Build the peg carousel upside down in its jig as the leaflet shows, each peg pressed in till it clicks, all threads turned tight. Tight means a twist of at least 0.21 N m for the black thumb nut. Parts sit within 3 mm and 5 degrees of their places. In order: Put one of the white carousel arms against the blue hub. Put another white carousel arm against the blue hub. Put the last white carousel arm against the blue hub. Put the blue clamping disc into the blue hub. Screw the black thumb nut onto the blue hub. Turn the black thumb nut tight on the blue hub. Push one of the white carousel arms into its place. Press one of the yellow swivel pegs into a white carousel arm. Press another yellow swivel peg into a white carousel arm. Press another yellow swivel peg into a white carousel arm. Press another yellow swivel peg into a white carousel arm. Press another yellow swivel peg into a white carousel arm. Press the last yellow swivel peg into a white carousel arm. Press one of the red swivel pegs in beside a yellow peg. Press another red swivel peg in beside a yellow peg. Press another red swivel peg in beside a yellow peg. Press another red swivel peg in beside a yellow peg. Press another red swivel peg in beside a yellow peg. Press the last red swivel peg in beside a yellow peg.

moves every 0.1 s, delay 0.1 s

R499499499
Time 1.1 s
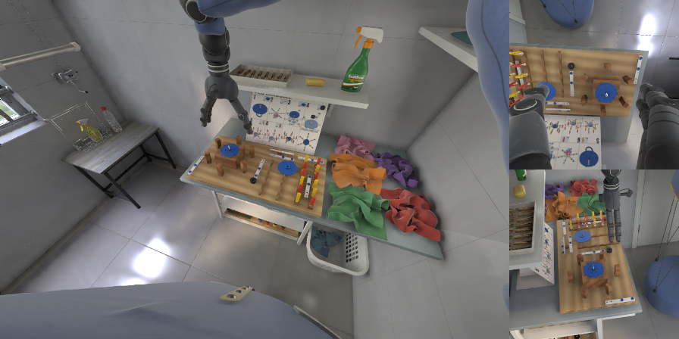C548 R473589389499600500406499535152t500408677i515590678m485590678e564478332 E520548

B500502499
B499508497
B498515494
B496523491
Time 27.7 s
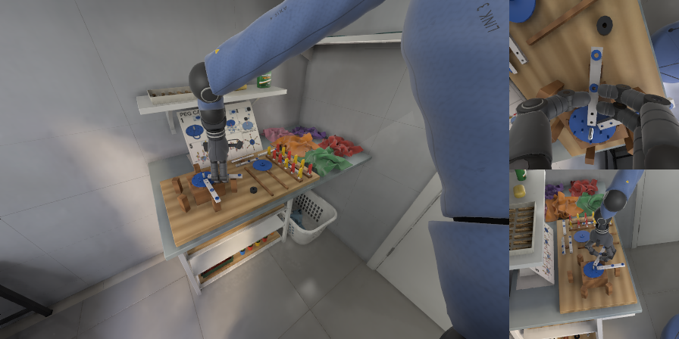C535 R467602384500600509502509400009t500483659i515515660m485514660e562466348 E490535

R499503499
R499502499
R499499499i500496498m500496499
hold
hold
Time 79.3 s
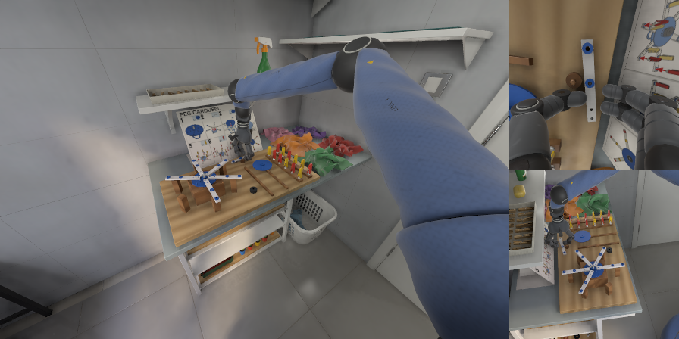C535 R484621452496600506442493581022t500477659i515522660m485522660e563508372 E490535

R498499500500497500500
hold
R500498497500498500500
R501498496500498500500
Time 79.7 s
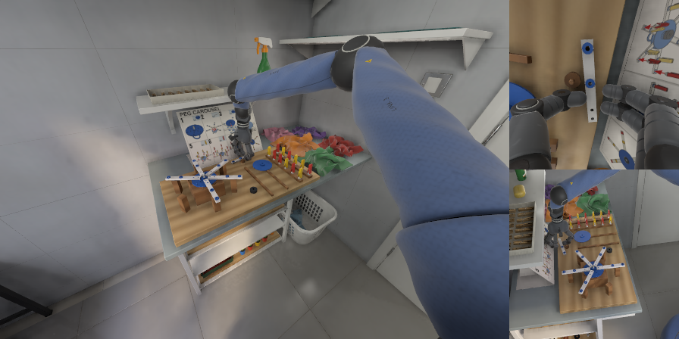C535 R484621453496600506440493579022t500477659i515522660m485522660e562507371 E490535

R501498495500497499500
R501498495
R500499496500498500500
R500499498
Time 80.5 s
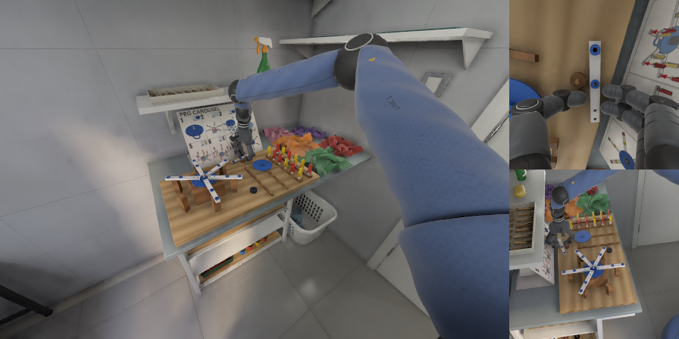C535 R484621451496600506436493577022t500477659i515522660m485522660e563506371 E490535

R497499499498495498500
R498499500499495498500
hold
hold
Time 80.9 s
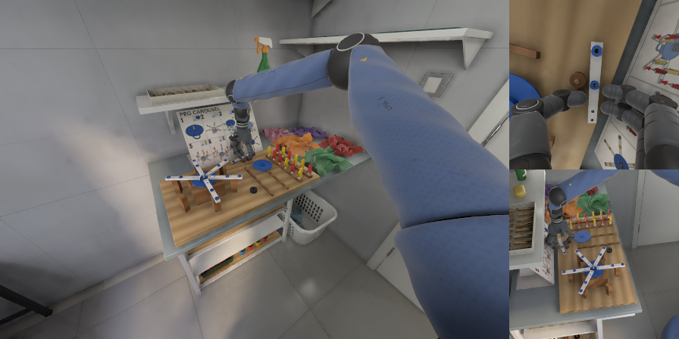C535 R484621451498600503431497572022t500477659i515522660m485522660e559506371 E490535

R500499499500500500500
hold
Rt500506500i500495500m500495500
Rt500507500
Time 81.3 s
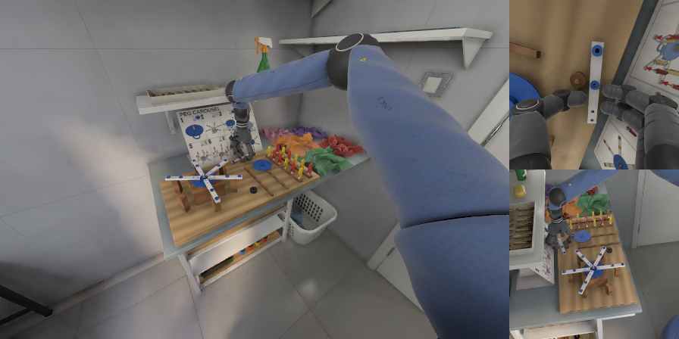C535 R484622451498600503431497572022t500477659i515522660m485522660e559506371 E490535

Ri500495500m500495500
Rt500504500i500495500m500494500
R499497499t500503500i500495500m500495500
Rt500499499i500499499m500499499
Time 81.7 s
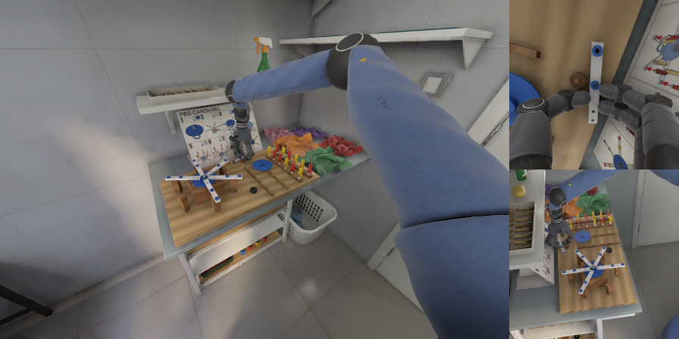C535 R484621451498600503431497572011t500483660i515516661m485516661e559506371 E490535

Rt500501497i500499498m500499498
Ri500499498
Rt500503498i500497499m500497499
Rt500503499
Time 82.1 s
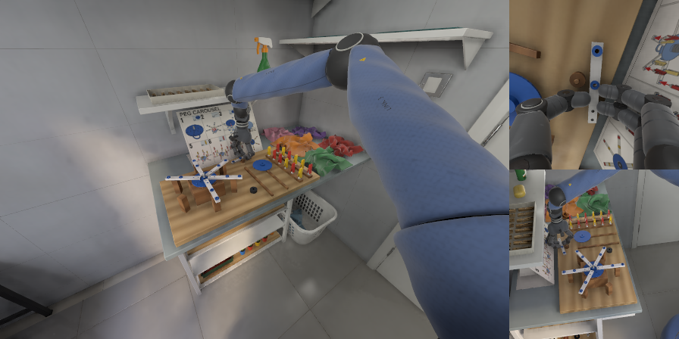C535 R484621451498600503431497572009t500483658i515515659m485515659e559506371 E490535

R500497498t500504499i500496499m500496499
R499493498
R498486496t500505498
R495476490500499500500
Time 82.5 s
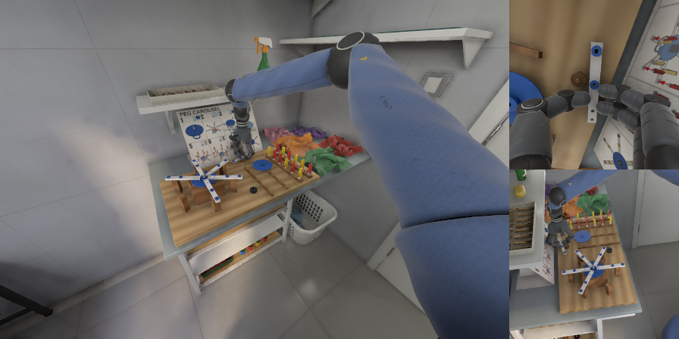C535 R483620451498600503431497572008t500483659i515514660m485514660e559505371 E490535

R492466483500498500500m500496498e499481492
R486458474500497500500e498474489
R482455466500497500500e498472487
R479459461500496500500
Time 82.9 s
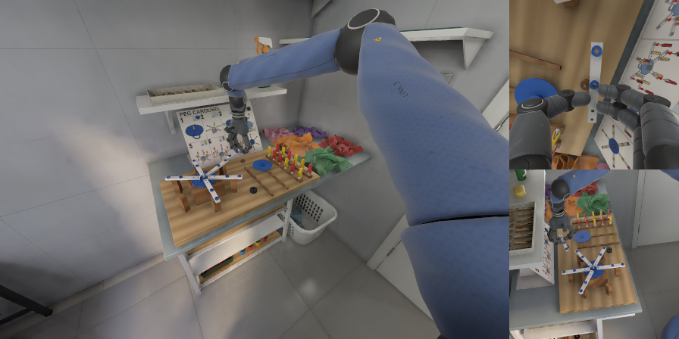C535 R479606443498600503428496570008t500483659i515514660m485514660e560497367 E490535

R476464456499495500500
R473474450499495499500
R471485445499494499500e496487493
R469491443499494500500e495489494
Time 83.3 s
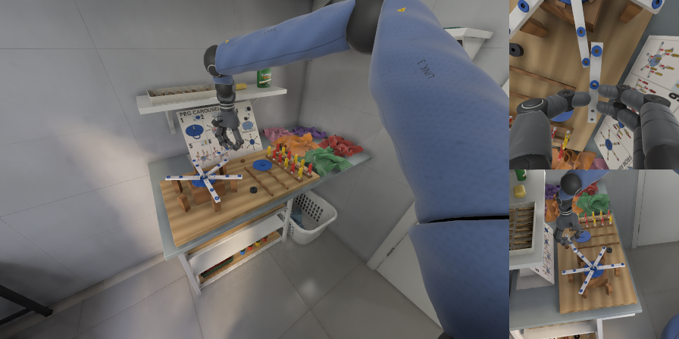C535 R469592424498600504424496565008t500483659i515514660m485514660e561486362 E490535

R469492442499494500500e494491495
R470493443499494500500e491493496
R470495442499494500500e489495497
R470497443499494500500e487496498
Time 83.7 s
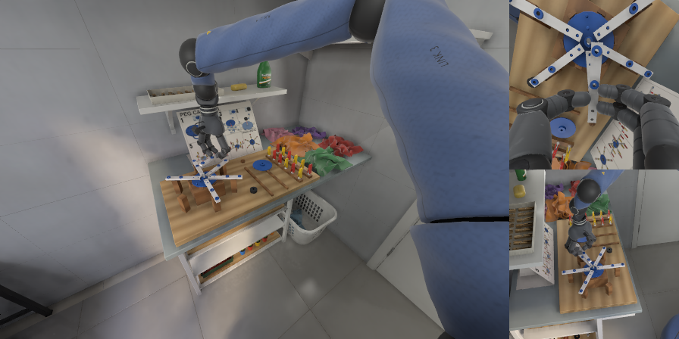C535 R457590401498600504418496558008t500483659i515514660m485514660e559481359 E490535

R470498444499494500500e484497498
R472499449499494500500e483498499
R475501454499495501500e484500500
R480508464498496501500e487505503
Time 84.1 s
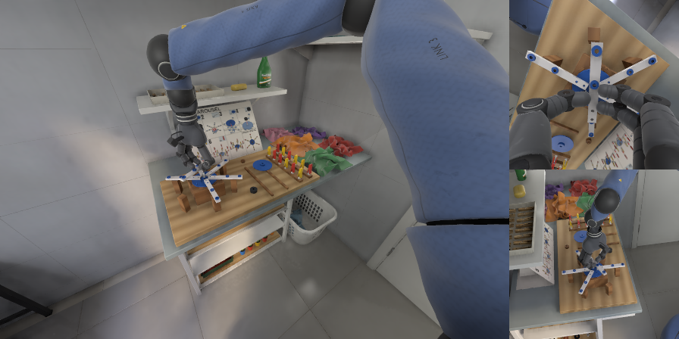C535 R445590379498600504414496551008t500483659i515514660m485514660e552478357 E490535

R486516474498497500500
R492520485
R495520491
R498516495
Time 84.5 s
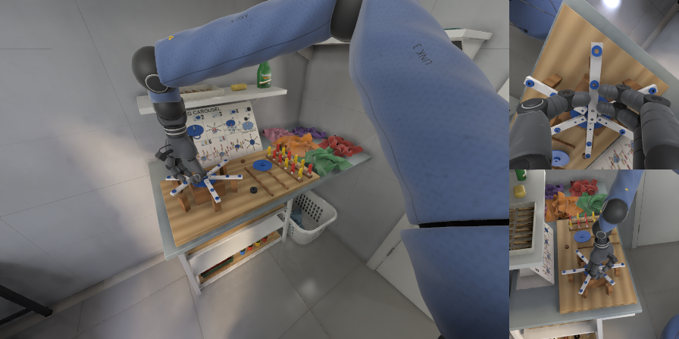C535 R440596369498600502412497548008t500483659i515514660m485514660e547480358 E490535

R498510497
hold
R499501499
hold
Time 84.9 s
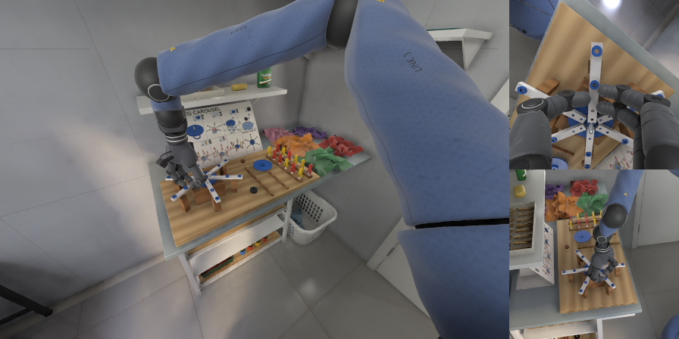C535 R439600369498600502412497548008t500483659i515514660m485514660e546484360 E490535

hold
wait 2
R500500498
R500501498
R499503498500500499500
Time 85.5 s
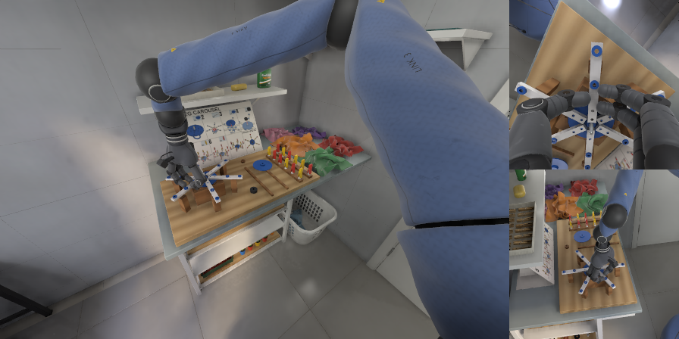C535 R440601369498600502412497548008t500483659i515514660m485514660e546484361 E490535

R499504499
R499504499
R499504499
R500504499
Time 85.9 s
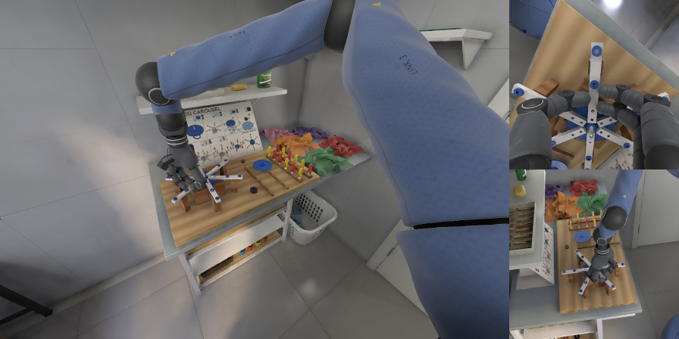C535 R440603368498600502412498548008t500483659i515514660m485514660e545485361 E490535

R500503499
R499499499
hold
hold
hold
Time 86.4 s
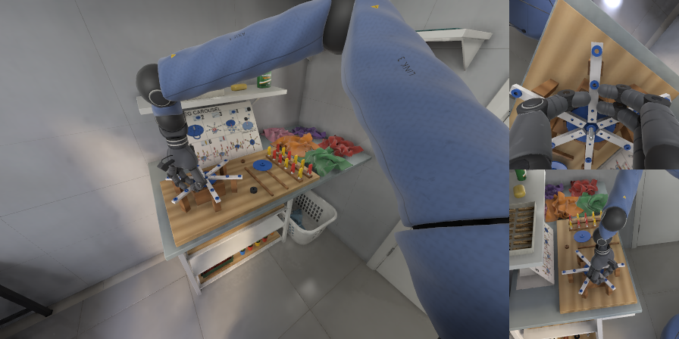C535 R440603369498600502412498548008t500483659i515515660m485514660e545486362 E490535

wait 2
R500499499i500497499m500497499
Rt500502499i500499500m500499500
Rt500499500i500501500m500501500
Rt500498500i500502500m500502500
Rt500496500i500504500m500504500
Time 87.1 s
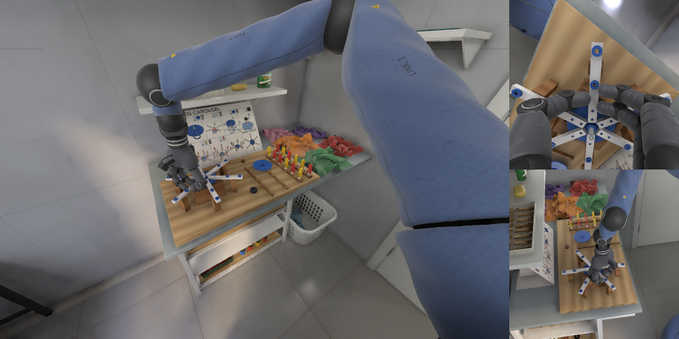C535 R440603369498600502412498548009t500483659i515515660m485515660e545486362 E490535

R499498499t500494500i500506500m500506500
R501493500500499500500
R503487502500497500500
R510479508500493500500m500502500
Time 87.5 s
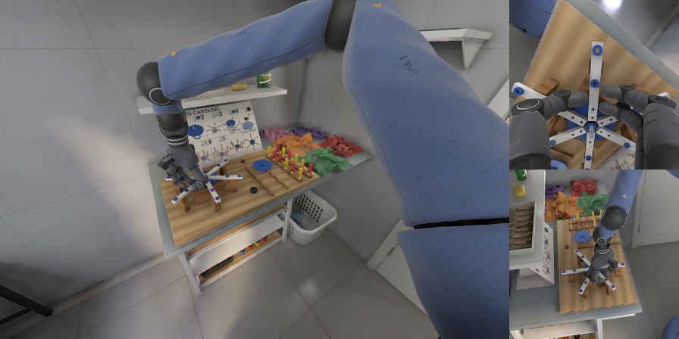C535 R440602369498600502412498547020t500477659i515520660m485520660e546485361 E490535

R518474516500489500500i500501500
R528474525500482499500e526483490
R536479532500477499500e529484489
R542490538500473499500e531490492
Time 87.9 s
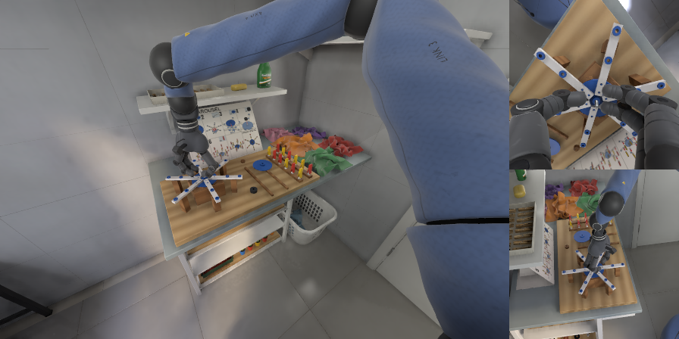C535 R449592377498600501404498528022t500477659i515521660m485522660e554479358 E490535

R545501541500471499500e531497496
R546509541500470499500e528501499
R545512540501471499500e525502499
R544515538501471499500e521504500
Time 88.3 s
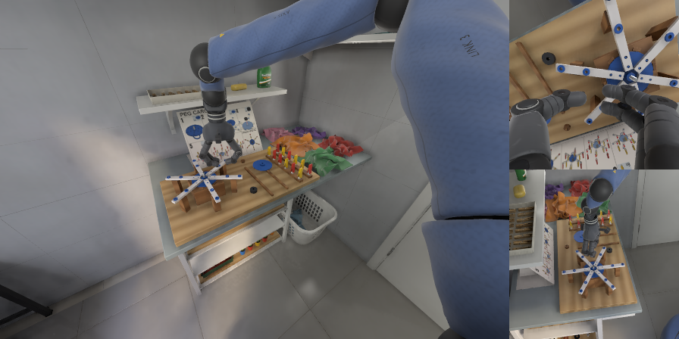C535 R469594394498600500401498485022t500477659i515521660m485522660e567477355 E490535

R544517538501471499500e519506501
R543519539501472499500e517507502
R542520538501473499500e518516507
R538519534501475499500e519523511
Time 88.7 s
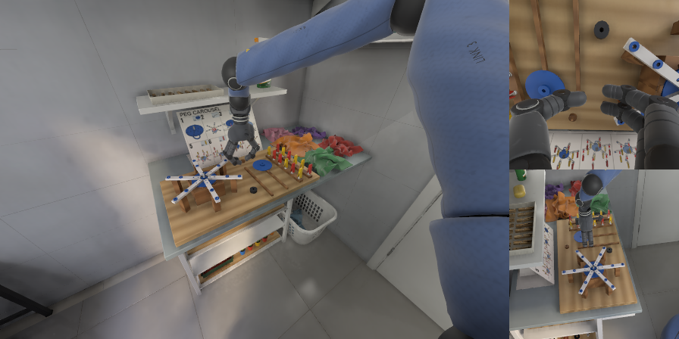C535 R487602411499600500415499447022t500477659i515521660m485522660e576478355 E490535

R536518531501477499500e520527512
R530514526501480499500e517525511
R525512522501483499500
R520510518501486499500
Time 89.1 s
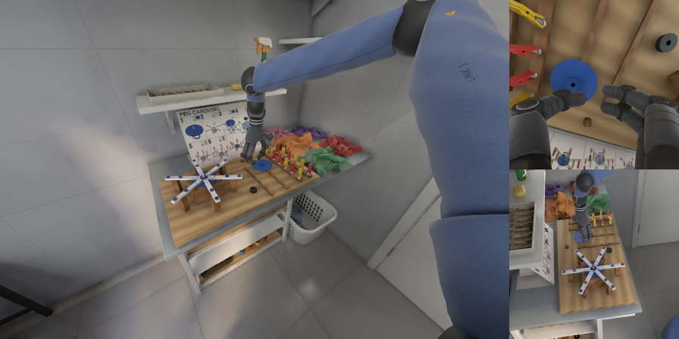C535 R502609424499600500437499423022t500477659i515522660m485522660e585488359 E490535

R515507514500489500500e506512505
R511504510500492500500e507515506
R507503506501495499500e506515506
R503501502501498499500
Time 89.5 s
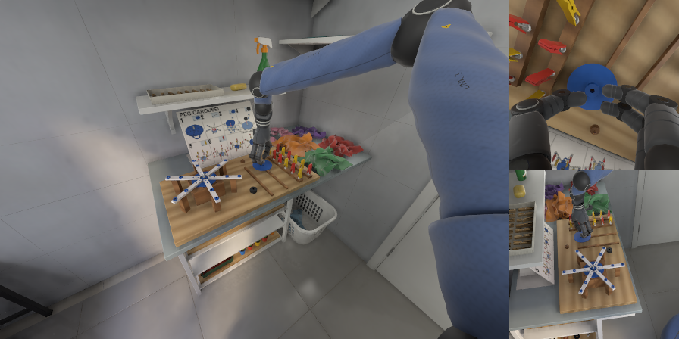C535 R509613430499600499449499414022t500477659i515522660m485522660e588492361 E490535

hold
hold
hold
hold
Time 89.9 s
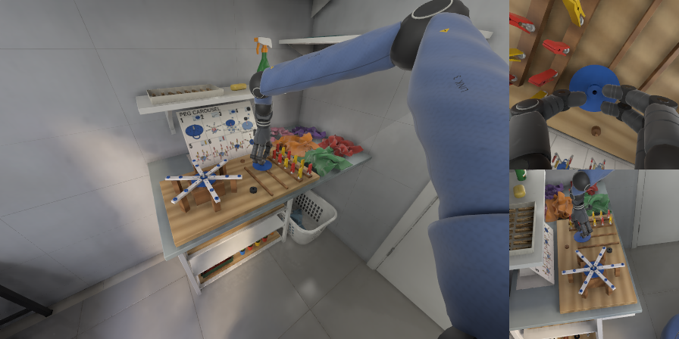C535 R509613430500600500450500414022t500477659i515522660m485522660e589494361 E490535

R499499499t500492500i500508500m500508500
R498501499
R498503499
R499504499
R499506499
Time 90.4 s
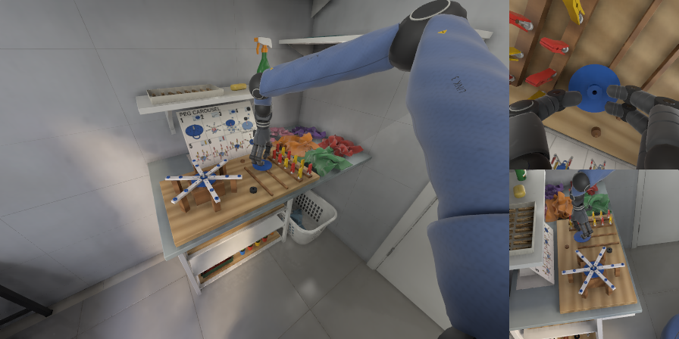C535 R509614430500600500450500414037t500469659i515529660m485529660e588494362 E490535

R499507499
R500507499
R500505499
R499504499
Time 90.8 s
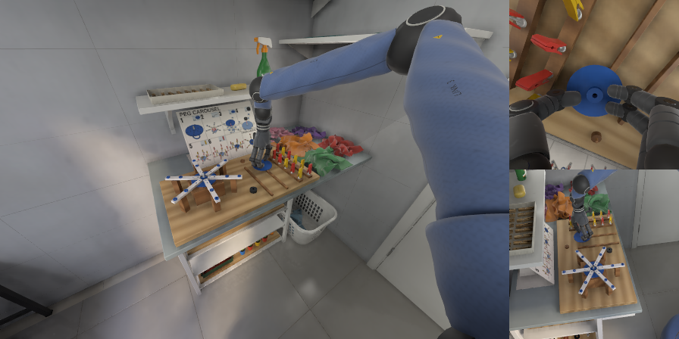C535 R509618430500600500450500414038t500469659i515529660m485529660e588496363 E490535

R499502499
hold
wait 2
Rt500507500i500495500m500495500
hold
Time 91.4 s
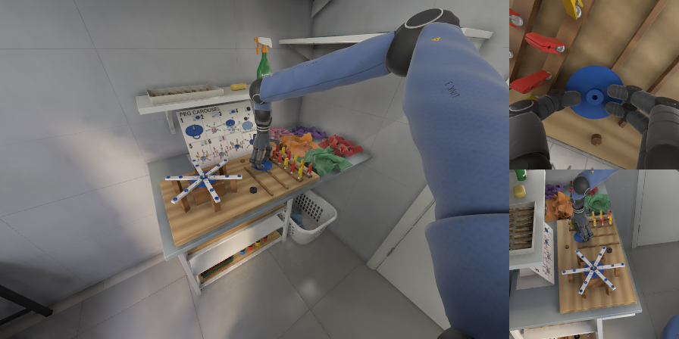C535 R509619430500600500450500414038t500469659i515529660m485529660e588497363 E490535

Ri500495500m500495500
Rt500503500i500495500m500495500
Ri500495500m500495500
Rt500502500i500495500m500495500
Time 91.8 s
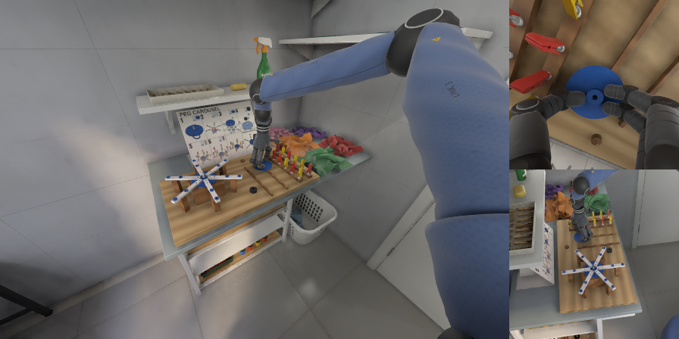C535 R509619430500600500450500414025t500476659i515523660m485523660e588497363 E490535

Rt500503500i500495500m500495500
Rt500503500i500495500m500495500
Rt500504500i500495500m500495500
Rt500499500i500498500m500495500
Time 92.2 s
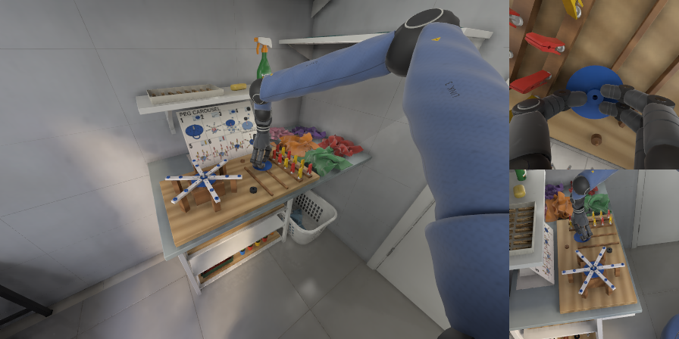C535 R509619430500600500450500414018t500478659i515518660m485518660e588497363 E490535

Rt500500499i500499499m500499499
R499500499t500502498i500498498m500498498
Rt500504497i500498498
Rt500504498
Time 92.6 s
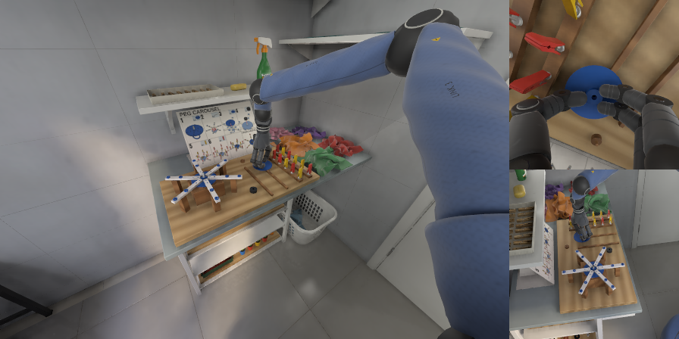C535 R509619431500600500450500414016t500478658i515517660m485516660e588497363 E490535

Rt500504499i500497499m500498499
hold
hold
hold
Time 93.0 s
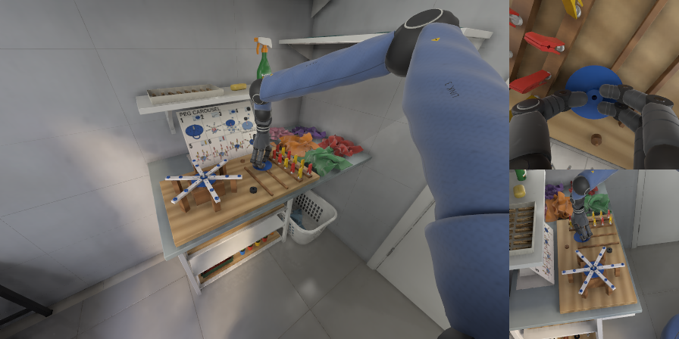C535 R509619431500600500450500414016t500478658i515517660m485517660e588497363 E490535

hold
R500500499
hold
R500499499
Ri500496499m500497499
Rt500505498i500495498m500496498
Rt500504499m500496499
Rt500504498
Ri500496498
Rm500496498
Ri500495498
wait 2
R498493498500499500500
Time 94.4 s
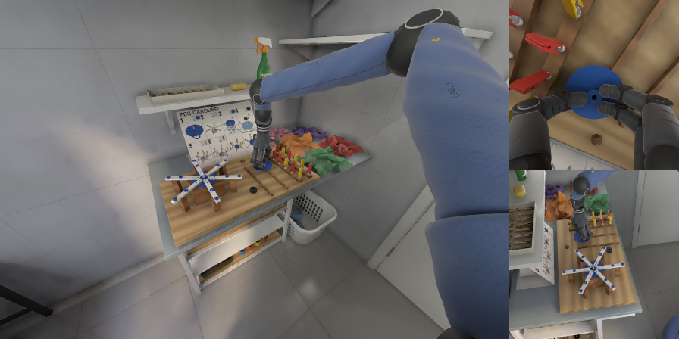C535 R509619431500600500450500414015t500479658i515517660m485516660e588497363 E490535

R496486497500498500500
R489477491500494500500t500504499i500496498
R480472484500488500500t500503499m500497498
R468471475500480500500
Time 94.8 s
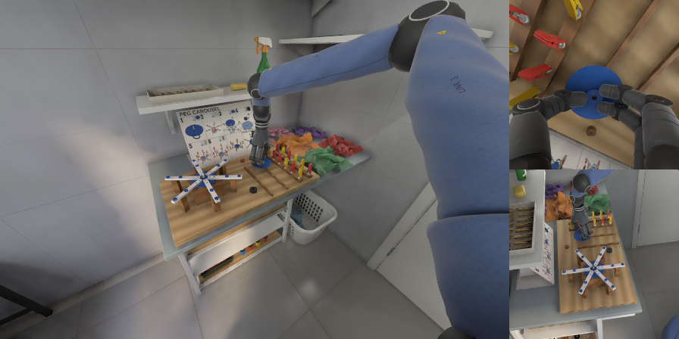C535 R506613428500600500455500411015t500479658i515517660m485516660e588494362 E490535

R460472469500474500500m500497499e476476493
R455471465500471500500e472473491
R454471464500471500500t500504499
R454474464500470500500t500504498m500496498
